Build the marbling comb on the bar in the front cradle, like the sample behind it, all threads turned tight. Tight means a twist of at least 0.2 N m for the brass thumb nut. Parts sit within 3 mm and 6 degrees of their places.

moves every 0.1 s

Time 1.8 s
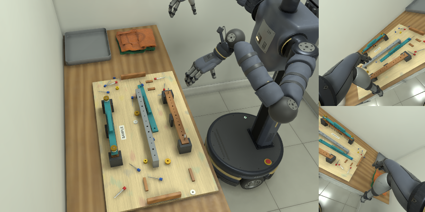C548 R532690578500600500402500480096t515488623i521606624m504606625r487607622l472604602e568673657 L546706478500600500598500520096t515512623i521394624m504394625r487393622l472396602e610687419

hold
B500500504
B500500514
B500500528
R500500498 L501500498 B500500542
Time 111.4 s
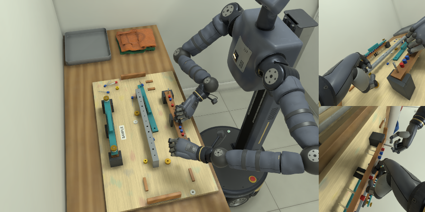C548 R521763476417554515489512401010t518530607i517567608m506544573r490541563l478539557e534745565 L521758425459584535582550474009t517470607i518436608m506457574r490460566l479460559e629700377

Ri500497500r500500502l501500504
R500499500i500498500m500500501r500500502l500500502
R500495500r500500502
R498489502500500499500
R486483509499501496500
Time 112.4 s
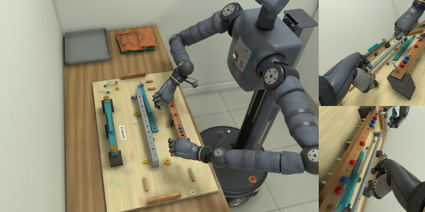C548 R495756491430570515488508401010t518529607i517565608m506544574r490541566l478539559e528737583 L521758425459584535582550474009t517470607i518436608m506457574r490460566l479460559e629700377

R446506533496503488500e497479537
R446507533496502488500e499481532
R446509533495502488500e498482525
R446509533495502488500e497483518
R446508533496503488500
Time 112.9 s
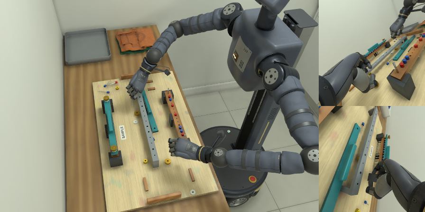C548 R470761507447584512485504401010t518529607i517565608m506544574r490541566l478539559e526726599 L521758425459584535582550474009t517470607i518436608m506457574r490460566l479460559e629700377

R447509533496503488500
R447511533496502489500
R448513532496502489500
R451515530496502489500
R455518527497502490500
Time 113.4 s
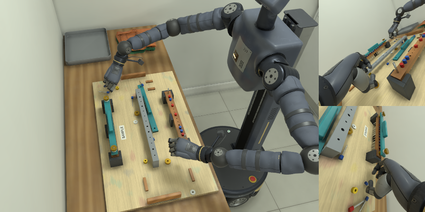C548 R440768525468595507481501402010t518529607i517565608m506544574r490541566l478539559e521721594 L521758425459584535582550474009t517470607i518436608m506457574r490460566l479460559e629700377

R465517521498502493500
R477516515499501495500
R488512509
R495508505500500499500
R498505502
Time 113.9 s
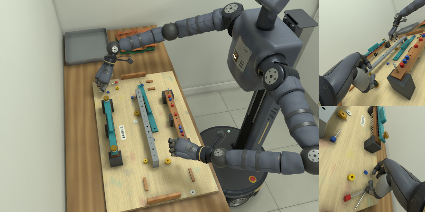C548 R431775531475597505480500402010t518529607i517565608m506544574r490541566l478539559e517719582 L521758425459584535582550474009t517470607i518436608m506457574r490460566l479460559e629700377

hold
hold
hold
hold
R503504496
R506509491500500501500
